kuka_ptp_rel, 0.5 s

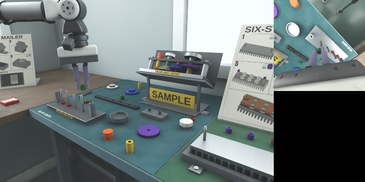R joints -68 96 86 132 83 89 72, 597 13 105, 0 0 -100, -70 71 0, 14. Torso joints 632. Base. Camera 165 -443 269, 82 49 -30, 50 -87 -4

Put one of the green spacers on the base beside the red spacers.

PTP_REL {A1 -5.28, A2 -1.03, A3 1.62, A4 -0.71, A5 1.84, A6 -0.48, A7 6.10}
GRIP(0.0)
